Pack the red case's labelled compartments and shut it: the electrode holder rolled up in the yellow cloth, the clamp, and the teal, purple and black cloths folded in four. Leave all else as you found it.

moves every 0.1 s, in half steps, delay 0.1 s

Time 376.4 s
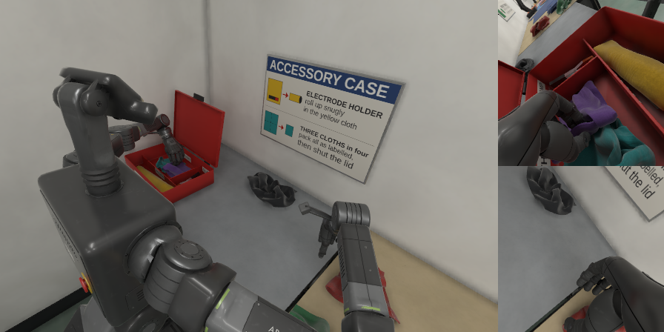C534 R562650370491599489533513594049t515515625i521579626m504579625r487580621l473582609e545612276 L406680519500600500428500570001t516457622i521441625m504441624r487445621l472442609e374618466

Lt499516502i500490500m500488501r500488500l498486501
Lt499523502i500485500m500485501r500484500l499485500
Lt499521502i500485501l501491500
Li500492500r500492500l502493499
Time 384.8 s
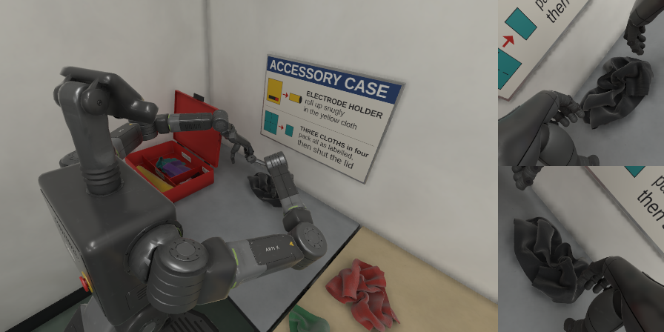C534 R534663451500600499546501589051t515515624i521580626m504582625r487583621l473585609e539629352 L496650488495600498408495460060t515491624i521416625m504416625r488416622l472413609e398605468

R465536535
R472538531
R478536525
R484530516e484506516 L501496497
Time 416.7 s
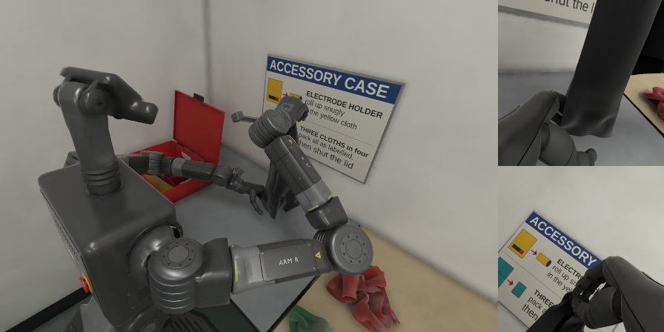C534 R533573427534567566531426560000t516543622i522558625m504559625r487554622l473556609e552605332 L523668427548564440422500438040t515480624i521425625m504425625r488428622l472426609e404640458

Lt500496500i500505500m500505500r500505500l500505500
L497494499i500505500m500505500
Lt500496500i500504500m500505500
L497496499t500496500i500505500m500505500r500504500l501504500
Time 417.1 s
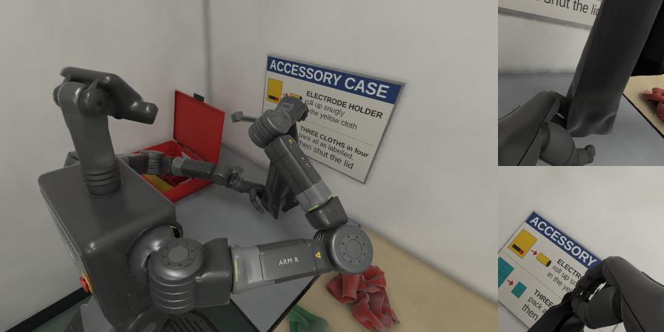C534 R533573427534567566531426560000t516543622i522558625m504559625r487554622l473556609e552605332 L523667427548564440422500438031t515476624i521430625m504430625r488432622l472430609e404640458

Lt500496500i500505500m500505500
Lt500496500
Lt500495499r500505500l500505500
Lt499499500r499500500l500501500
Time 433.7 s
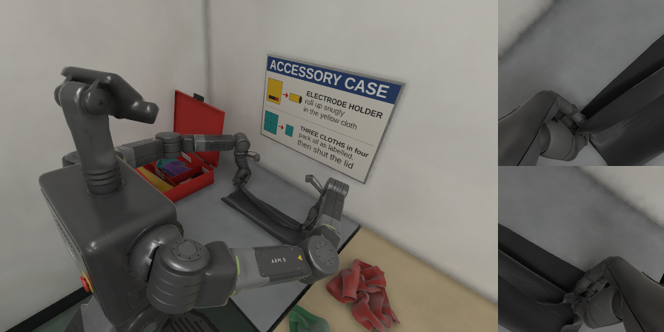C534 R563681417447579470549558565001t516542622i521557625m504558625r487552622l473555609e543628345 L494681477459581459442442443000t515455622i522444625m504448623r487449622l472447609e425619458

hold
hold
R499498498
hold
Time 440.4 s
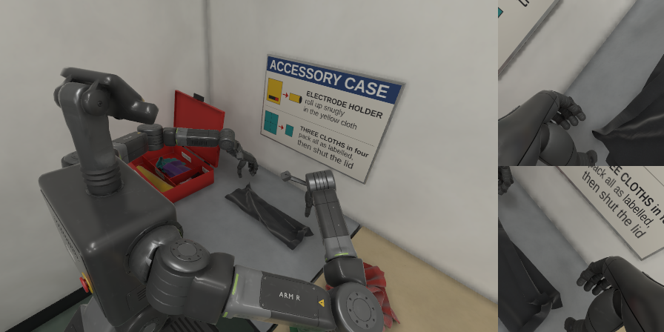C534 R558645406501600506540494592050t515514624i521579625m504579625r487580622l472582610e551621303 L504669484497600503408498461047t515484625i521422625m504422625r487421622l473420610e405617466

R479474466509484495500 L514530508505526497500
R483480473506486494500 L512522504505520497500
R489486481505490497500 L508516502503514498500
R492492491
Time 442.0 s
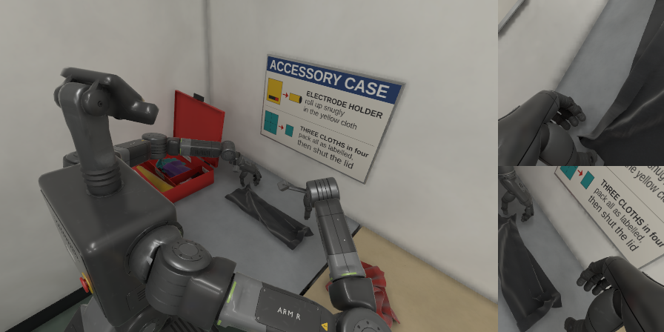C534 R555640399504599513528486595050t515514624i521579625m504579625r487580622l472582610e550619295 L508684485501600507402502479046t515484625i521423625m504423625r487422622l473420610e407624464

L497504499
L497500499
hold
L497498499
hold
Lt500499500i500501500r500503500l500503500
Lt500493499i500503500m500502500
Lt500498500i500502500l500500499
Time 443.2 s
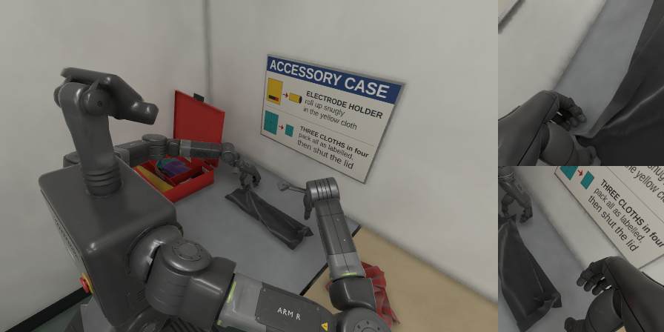C534 R555640399504599513528486595050t515514624i521579625m504579625r487580622l472582610e550619295 L508685485501600507402503478031t516474623i521429625m504427625r487425622l473423609e407625464

Lt499500500i500501500m500500501l500503500
Lt500500501i500502500m500502500l500501500
Lt500497500i500504500m500505500r500504500l500503500
Li500501500m500501500
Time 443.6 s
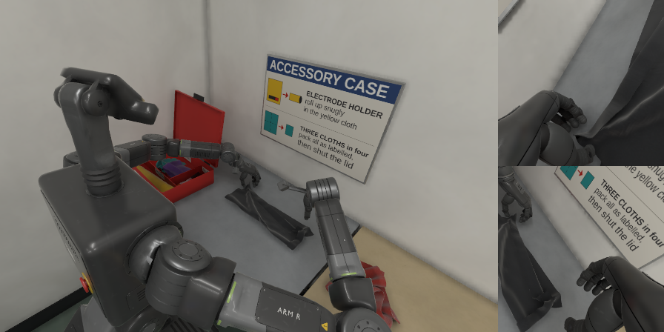C534 R555640399504599513528486595050t515514624i521579625m504579625r487580622l472582610e550619295 L508685485501600507402503478033t515476624i521429625m504427625r487428622l473426609e407625464

Lt501490498i500505499m500503499l500503500
Lt500499500i500501500m500501500
Lt500494499i500504500m500503500
Lt499503501i500500501m500501501r500503500l500502500
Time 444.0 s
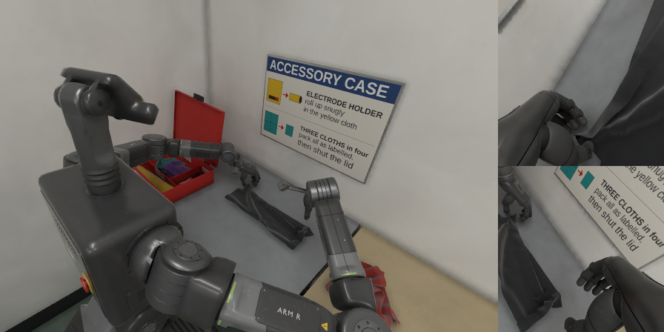C534 R555640399504599513528486595050t515514624i521579625m504579625r487580622l472582610e550619295 L508685485501600507402503478024t516471623i521433625m504430625r487431622l472429609e407625464

Li500499500l500503500
Lt500495499i500503499m500502499
Lt500500501i500502500m500503500
Lt500497500i500502500m500502500
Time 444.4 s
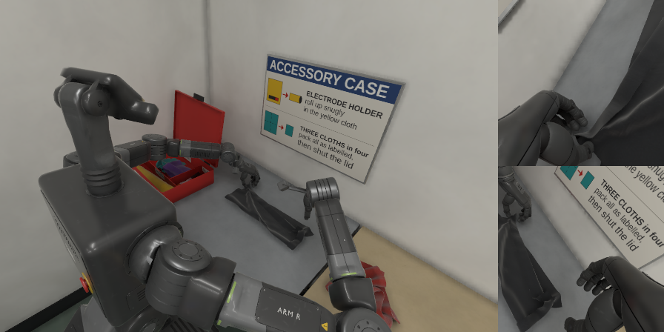C534 R555640399504599513528486595050t515514624i521579625m504579625r487580622l472582610e550619295 L508685485501600507402503478021t515470624i521434625m504432625r487434622l472432609e407625464

Lt501491498i500505499m500503499
Lt500499500i500502500m500504500r500503500l500503500
Lt500497499i500501500m500502500
Lt499504502i500499501
Lt500499500i500501500r500505500l500505500
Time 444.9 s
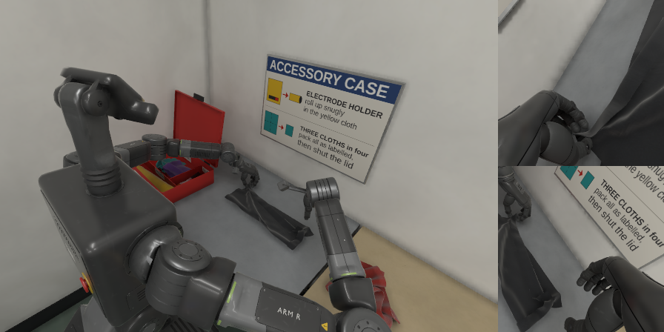C534 R555640399504599513528486595050t515514624i521579625m504579625r487580622l472582610e550619295 L508685485501600507402503478014t515466623i521437625m504437625r487436622l472434609e407625464

Lt501493498i500504499m500502499
Lt500499500i500503500m500504500r500502500l500502500
Lt500496499i500502500m500501500r500502499l500502500
Lt500491497i500504499m500502499
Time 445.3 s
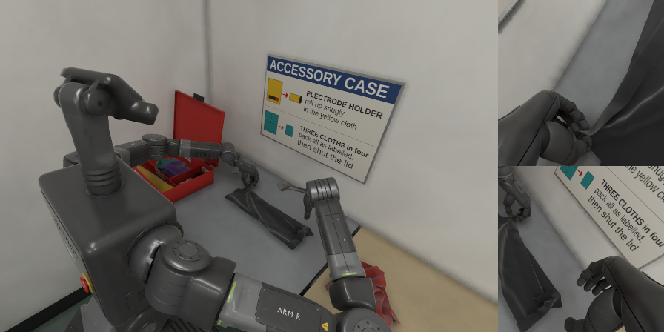C534 R555640399504599513528486595050t515514624i521579625m504579625r487580622l472582610e550619295 L508685485501600507402503478009t516463623i521440625m504438625r487440622l472438609e407625464

Lt501483494i499508497m500504498r500502500l500503500
Lt501488496i499506498m500503499
Lt501491497i500505498m500503499r500501500
Li500506498r500502500
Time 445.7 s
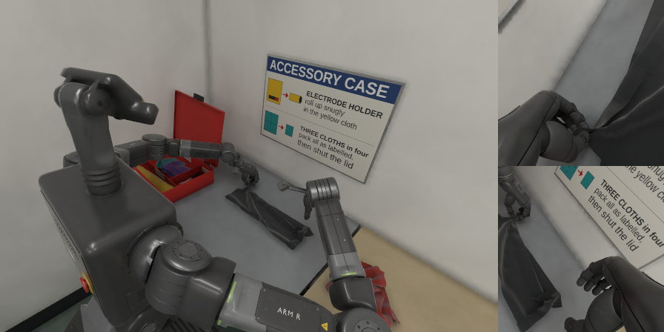C534 R555640399504599513528486595050t515514624i521579625m504579625r487580622l472582610e550619295 L508685485501600507402503478000t515455621i520442624m504442623r487442622l472441609e407625464

Lt501491497i500507498m500502500l500501500
hold
Lr500501500l500501500
Lt502491496i499508497m500502499r500502500l501502500
Li499509497
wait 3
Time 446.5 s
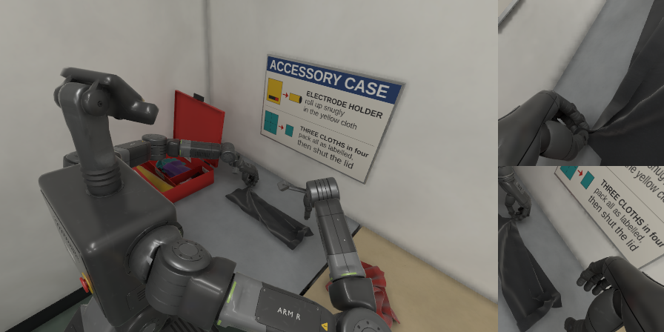C534 R555640399504599513528486595050t515514624i521579625m504579625r487580622l472582610e550619295 L508685485501600507402503478000t515454621i520443624m504444623r487446622l473444609e407625464

L498486497m501502500
R496498498502498499500 L499474494t502490496e500482504
L498462489
R495496496 L500454484m500502499l500501500
R493496497 L500448481r500501500
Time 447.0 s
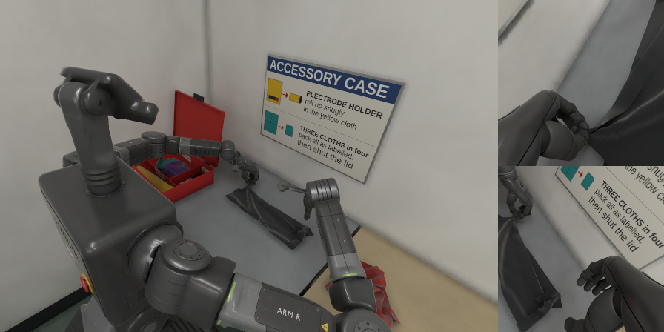C534 R555640399504599514528485595050t515514624i521579625m504579625r487580622l472582610e550618294 L508681484501600507402503478000t515454621i521443625m505444624r487446622l473444609e407622464

R493496497502498499500 L500442481499498498500i500509497
L501440478501496495500
R495496499 L501442478501494490500m500503499
R493496497 L502444476502494487500
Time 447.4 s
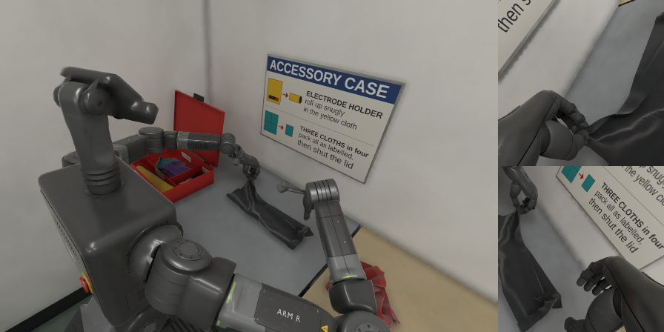C534 R554640398504599515527484595050t515514624i521579625m504579625r487580622l472582610e550618293 L508668480504600508403505477000t515454621i521443625m504444624r487447622l473445609e404617466

R493496497502498499500 L503442477502494487500
R493496497 L503442475502494487500i499509497e491482505
R495496499502498499500 L503444475502494487500e489482504
R496496498 L503446475502494487500e490484503
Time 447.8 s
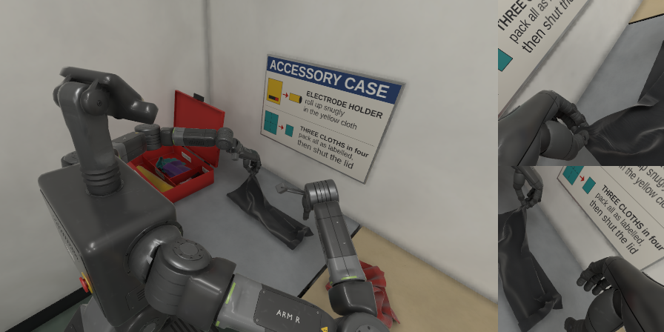C534 R553640398505599516526484595050t515514624i521579625m504579625r487580622l472582610e550618292 L510656475512599510405515472000t515454621i521443625m504444624r487447622l473445609e401614467

R495498496 L503444475501494486500t502489495
R493498497502498499500 L503444475501494486500
R493496497 L503444475502494487500
R493496497 L503444475502494487500
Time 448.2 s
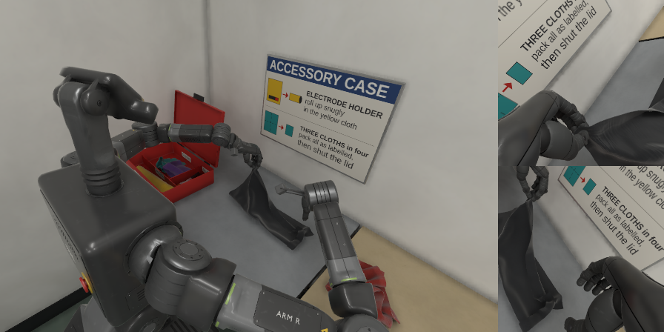C534 R552639398505598517524483595050t515514624i521579625m504579625r487580622l472582610e550618291 L511645470522597511408524468000t515454621i521444625m504444624r487447622l473445609e400611468

R495496499503500501500 L503444475502494487500
R495496499503498501500 L502444476502494487500
R493496497 L502442476502494487500
L501440478502494487500
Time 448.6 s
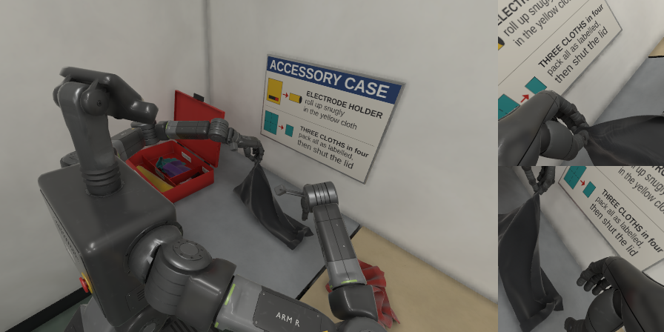C534 R552639397504598518524481595050t515514624i521579625m504579625r487580622l472582610e549618290 L512634465530594514412533465000t515454621i521444625m504444624r487447622l473445609e400609468

R495496496502500499500 L501442478504494488500e505480501
R495496496e500494493 L499442479504494488500e504478500
R493496497502498499500 L499442482504496488500e503480501
L499440482507496489500
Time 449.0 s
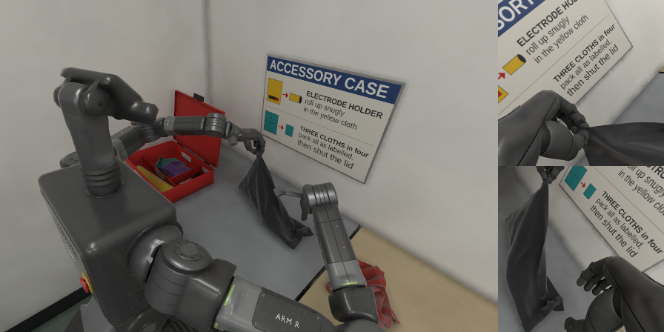C534 R551639397505598519523481595050t515514624i521579625m504579625r487580622l472582610e549617289 L513622461537591518417541462000t515454621i521444625m504444624r487447622l473445609e401605468

R493498500502498499500 L497440483507494489500
R493496497 L497440483507494489500
R493496497502498499500 L496440486505494490500
L496440486505496490500
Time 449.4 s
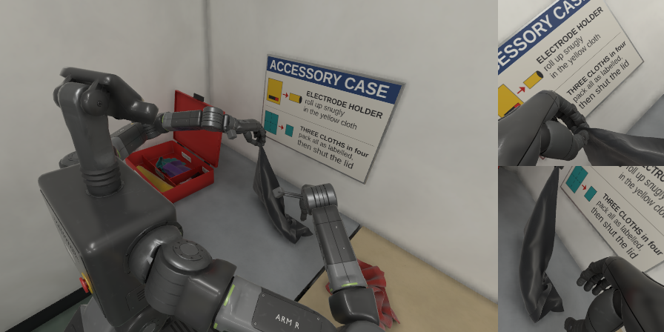C534 R550639396505598520522479595050t515514624i521579625m504579625r487580622l472582610e549617288 L514609457544587524422550461000t515454621i521444625m504444624r487447622l473445609e403602468

R495496499 L498440485506496487500
R493496497502500499500 L498440485506494487500e508472498
R493496497502498499500 L497442483507494489500e510470497
R495496496 L495440484507494489500
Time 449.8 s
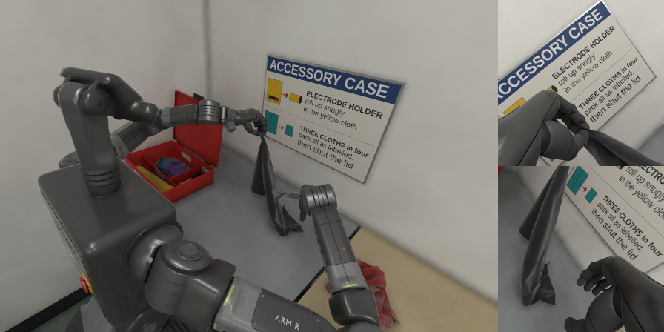C534 R550638396505598521521479595050t515514624i521579625m504579625r487580622l472582610e549617287 L514599455549582528428557461000t515454621i521444625m504444624r487447622l473445609e405598467

R495496496503498501500 L497440483505494490500
L498442485505494490500
R495498499 L496440486507496489500
R492496498502498499500 L496440486507496489500
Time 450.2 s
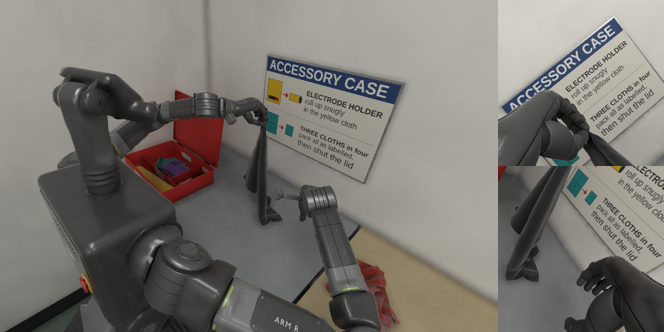C534 R549638396505597522520477595050t515514624i521579625m504579625r487580622l472582610e548616286 L514587452554577534434564460000t515454621i521444625m504444624r487447622l473445609e408593466

R492496498 L496442486507494489500
R493496497 L496444486506494487500
R495496499 L496448486505496490500e509470492
R495496499502500499500 L496458489505496492500e508474493
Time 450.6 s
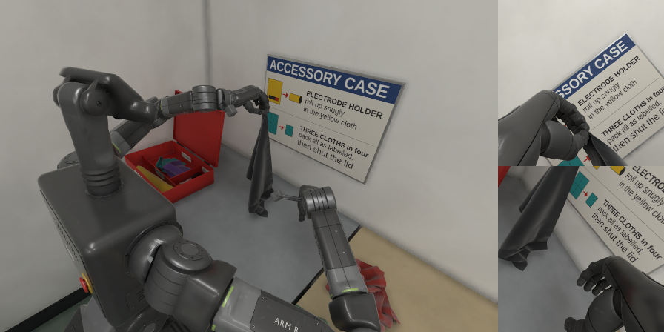C534 R548638395505597523519476595050t515514624i521579625m504579625r487580622l472582610e548616285 L514573449559570540442572462000t515454621i521444625m504444624r487447622l473445609e412587464

R495496499 L496468493503496493500
L497482495
hold
hold
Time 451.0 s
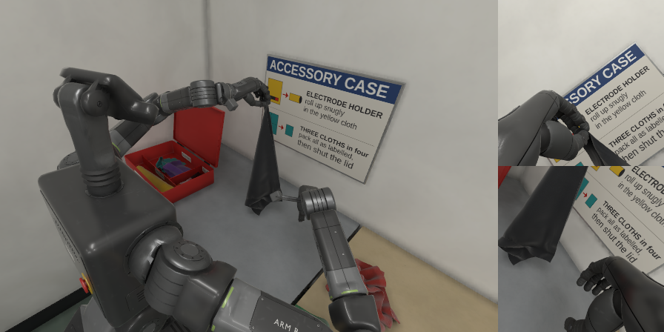C534 R548638395505597524519476595050t515514624i521579625m504579625r487580622l472582610e548616285 L514568448561567542445574462000t515454621i521444625m504444624r487447622l473445609e413585463

hold
hold
L496498500
L494498501
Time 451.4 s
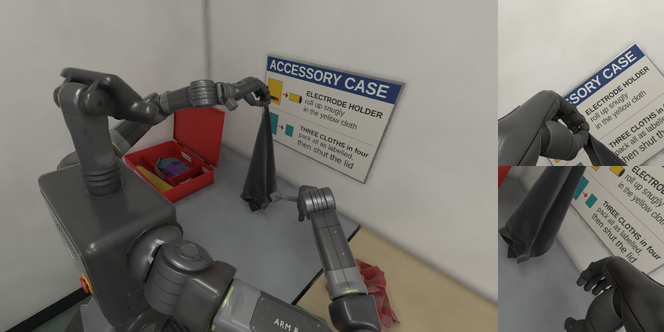C534 R548638395505597524519476595050t515514624i521579625m504579625r487580622l472582610e548616285 L514568448561567542445574462000t515454621i521444625m504444624r487447622l473445609e413584463

hold
hold
hold
hold
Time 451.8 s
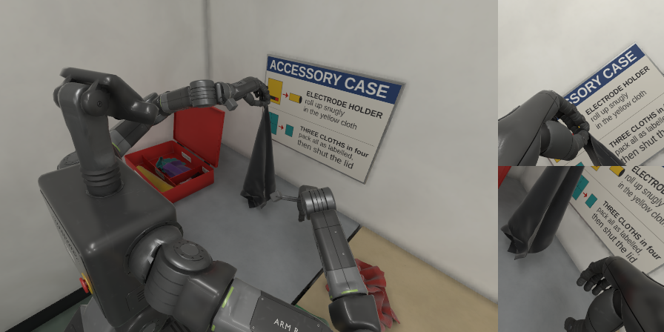C534 R548638395505597524519476595050t515514624i521579625m504579625r487580622l472582610e548616285 L514568448561567542445574462000t515454621i521444625m504444624r487447622l473445609e413585463

hold
hold
hold
hold
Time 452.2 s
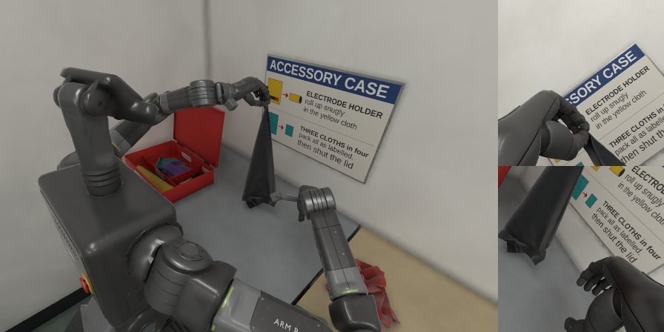C534 R548638395505597524519476595050t515514624i521579625m504579626r487580622l472582610e548616285 L514568448561567542445574462000t515454621i521444625m504444624r487447622l473445609e413585463

hold
hold
hold
hold
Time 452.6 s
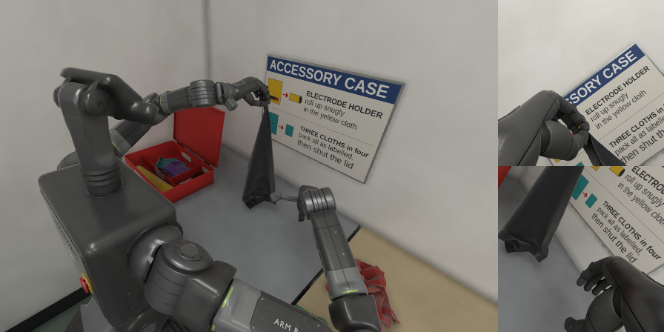C534 R548638395505597524519476595050t515514624i521579625m504579625r487580622l472582610e548616285 L514568448561567542445574462000t515454621i521444625m504444624r487447622l473445609e413585463

hold
hold
hold
hold
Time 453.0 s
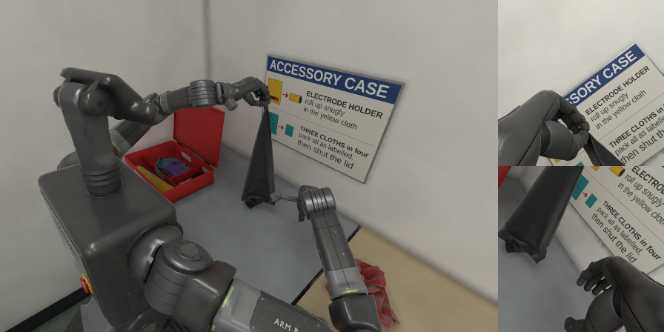C534 R548638395505597524519476595050t515514624i521579625m504579625r487580622l472582610e548616285 L514568448561567542445574462000t515454621i521444625m504444624r487447622l473445609e413585463

hold
hold
hold
hold
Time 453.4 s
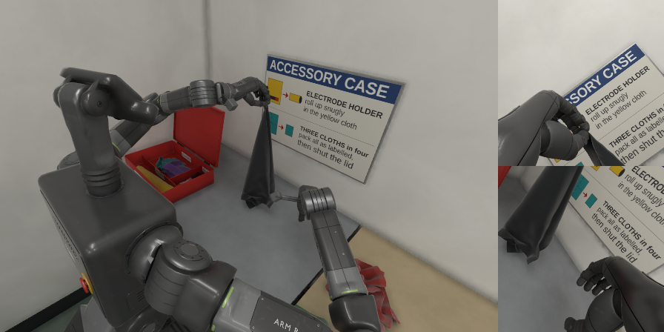C534 R548638395505597524519476595050t515514624i521579625m504579625r487580622l472582610e548616285 L514568448561567542445574462000t515454621i521444625m504444624r487447622l473445609e413585463

hold
hold
hold
hold
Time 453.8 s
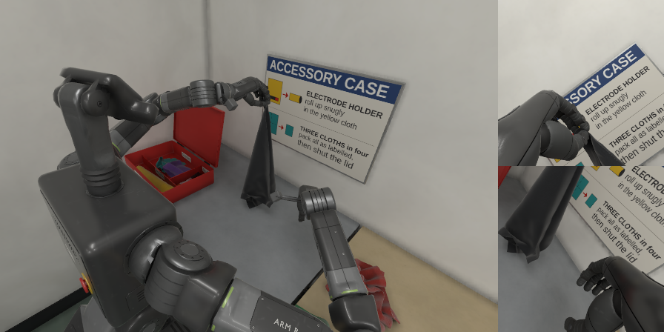C534 R548638395505597524519476595050t515514624i521579625m504579625r487580622l472582610e548616285 L514568448561567542445574462000t515454621i521444625m504444624r487447622l473445609e413585463

hold
hold
hold
hold
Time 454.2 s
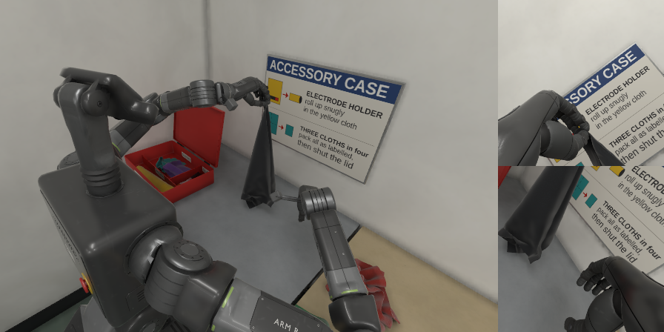C534 R548638395505597524519476595050t515514624i521579625m504579625r487580622l472582610e548616285 L514568448561567542445574462000t515454621i521444625m504444624r487447622l473445609e413585463

hold
hold
hold
hold
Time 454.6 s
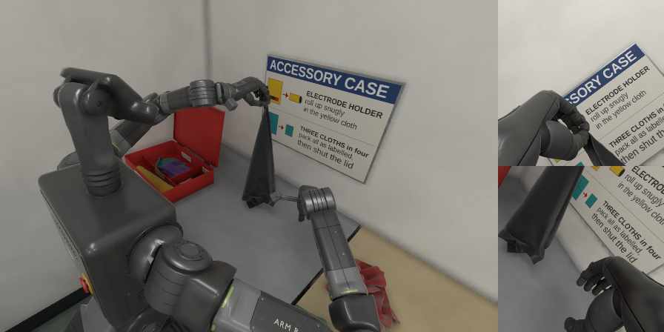C534 R548638395505597524519476595050t515514624i521579625m504579625r487580622l472582610e548616285 L514568448561567542445574462000t515454621i521444625m504444624r487447622l473445609e413585463

hold
hold
hold
hold
hold
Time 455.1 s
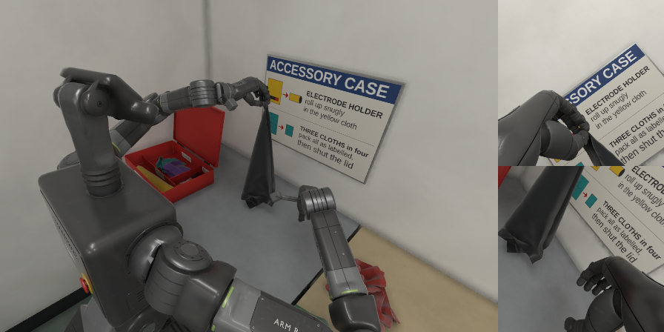C534 R548638395505597524519476595050t515514624i521579625m504579625r487580622l472582610e548616285 L514568448561567542445574462000t515454621i521444625m504444624r487447622l473445609e413585463

hold
hold
hold
hold
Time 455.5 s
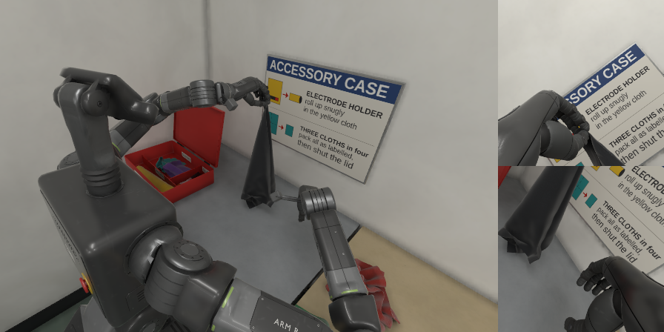C534 R548638395505597524519476595050t515514624i521579625m504579625r487580622l472582610e548616285 L514568448561567542445574462000t515454621i521444625m504444624r487447622l473445609e413585463

hold
hold
R498500508499498505500
R501502518500498512500
R504506530500500519500
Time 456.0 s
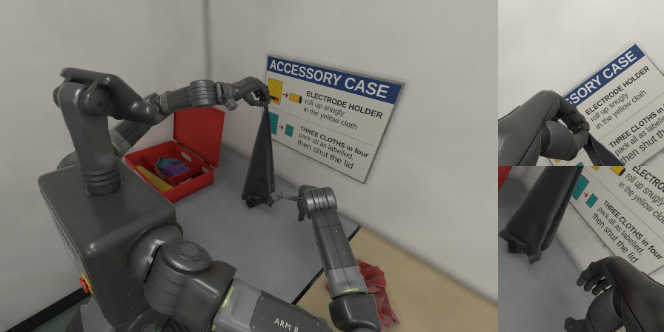C534 R548638397501597524519477595050t515514624i521579625m504579625r487580622l472582610e548617287 L514568448561567542445574462000t515454621i521444625m504444624r487447622l473445609e413585463

R507510538498500524500t500501500m500499500l500499500
R508512544499498529500i500499500
R507514547500498531500i500500501r500499500
R508514549500500531500i500499500
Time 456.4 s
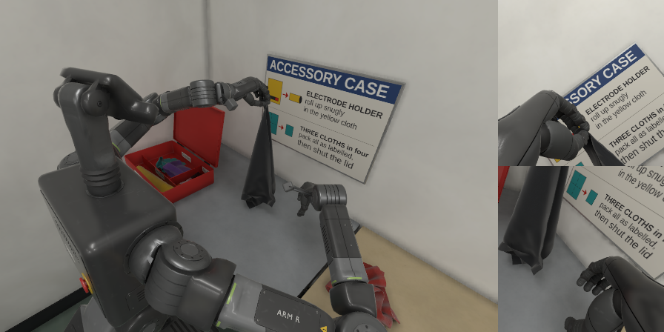C534 R550641405482596523523482596049t515515624i521579625m504578625r487580622l472581610e550621296 L514568448561567542445574462000t515454621i521444625m504444624r487447622l473445609e413585463

R508514549500500531500t500501500
R508514549500498531500i500499500
R507514547500498531500m500499500r500499500l500499500
R507514547500500531500
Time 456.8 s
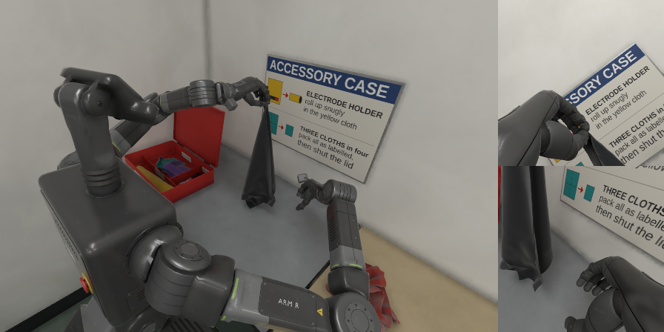C534 R551644414462590522525487596048t515516624i521578625m504578625r487579622l472581610e551625305 L514568448561567542445574462000t515454621i521444625m504444624r487447622l473445609e413585463

R508514549500500531500
R508514549499498529500i500499500
R508514549499498529500
R506514545499500529500t500501500
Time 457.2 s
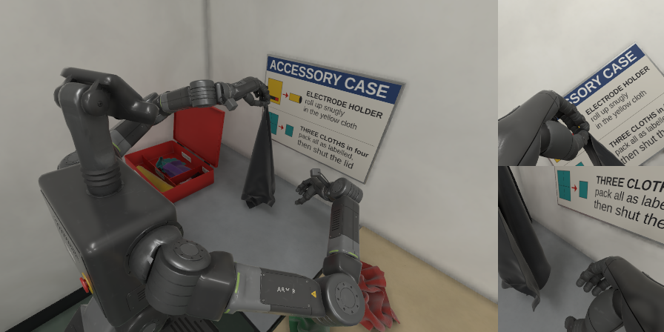C534 R553648426441578520526494596047t515516624i521577626m504577625r487578622l472580610e549630321 L514568448561567542445574462000t515454621i521444625m504444624r487447622l473445609e413585463

R506514541498500527500
R505510532499500522500
R503508524500500516500
hold
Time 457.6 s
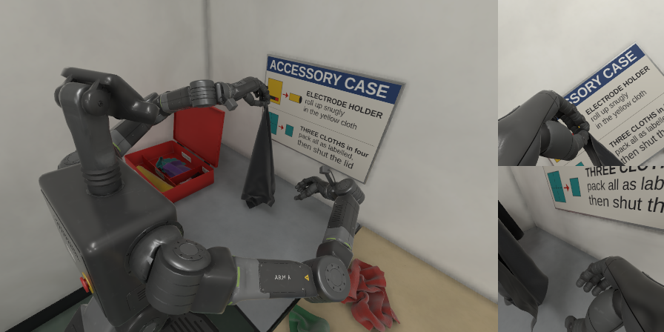C534 R553650432429568519526499597046t515516624i521577626m504577625r487578622l472580610e547631330 L514568448561567542445574462000t515454621i521444625m504444624r487447622l473445609e413584463

R498498504
hold
hold
hold
R495500496497504502500
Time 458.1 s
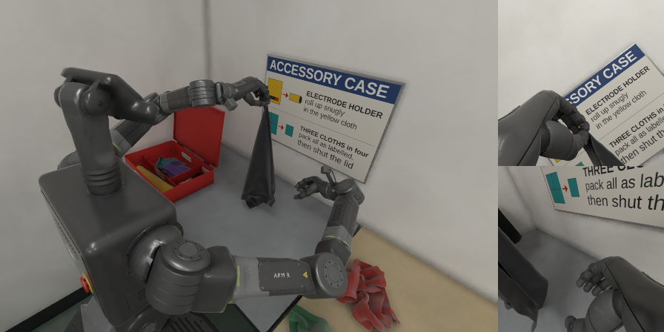C534 R553650433428567520526500597046t515517624i521577626m504577625r487578622l472580610e546631333 L514568448561567542445574462000t515454621i521444625m504444624r487447622l473445609e412584463

R490502492496510505500e505500481
R485506490494514509500e505504469
R481506488491518512500
R480508486489522513500
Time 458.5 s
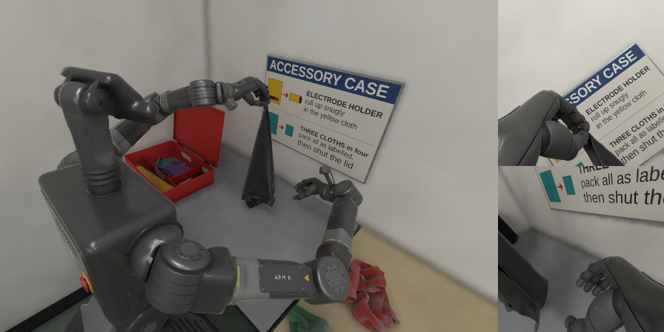C534 R552651432427564523533505594046t515517624i521577626m504577625r487578622l472580610e547632327 L514568448561567542445574462000t515454621i521444625m504444624r487447622l473445609e412585463

R479508485489524513500
R477508486488524514500
R477510486489524516500
R477508486489524516500
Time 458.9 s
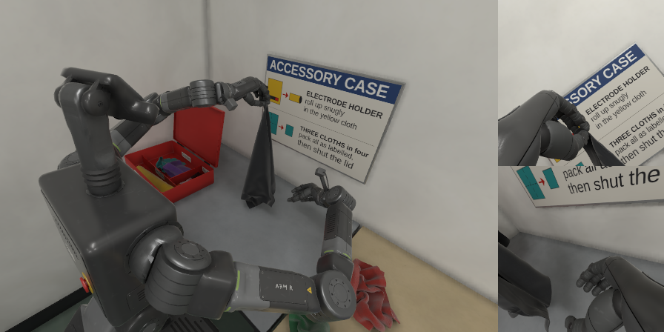C534 R548653430425559530548517586046t515517624i521577626m504577625r487578622l472580610e548633319 L514568448561567542445574462000t515454621i521444625m504444624r487447622l473445609e412585463

R477508486488522514500
R477508486488522514500
R477508486488524514500
R476508484488524514500
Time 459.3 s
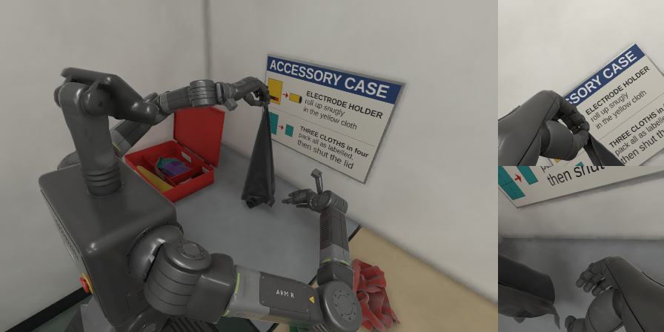C534 R544655427424554537557527577046t515517624i521577626m504577625r487578622l472580610e548633314 L514568448561567542445574462000t515454621i521444625m504444624r487447622l473445609e412585463

R476508487489522513500
R471514494491520512500
R465518505492516510500
R458524516
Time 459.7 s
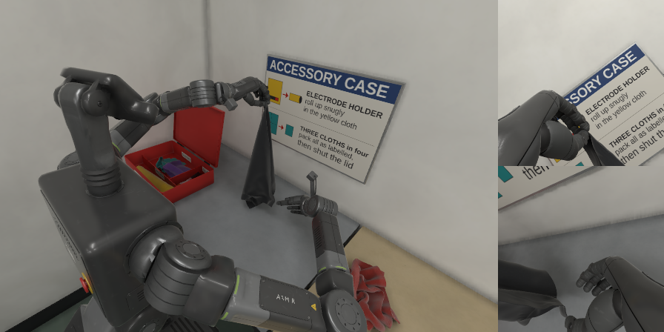C534 R539657425426550545566539564046t515517624i521577626m504577625r487578622l472580610e548633309 L514568448561567542445574462000t515454621i521444625m504444624r487447622l473445609e412585463

R454526525499502503500
R458524523
R468516517
R482506509e499500510
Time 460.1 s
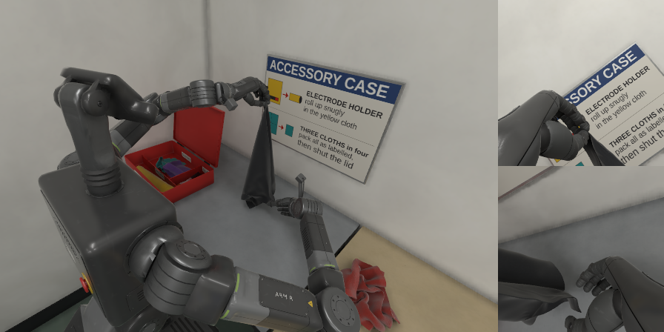C534 R531663429426549547567542561046t515517624i521577626m504577625r487578622l472580610e547636312 L514568448561567542445574462000t515454621i521444625m504444624r487447622l473445609e413585463

hold
hold
hold
hold
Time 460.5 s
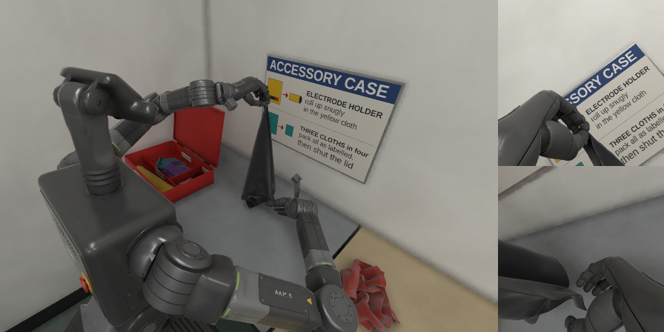C534 R529664431426549547567542561046t515517624i521577626m504577625r487578622l472580610e547636314 L514568448561567542445574462000t515454621i521444625m504444624r487447622l473445609e412584463

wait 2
Rt500501500i500498500m500498500r500498500
Rt500502500m500499500r500497500l500497500
R497496502t500508499i500495499m500497499
Rt500502500i500498500m500498500l500498500
Rt500506500i500496500m500497500l500499500
Rt500499500i500500501m500499500r500498500
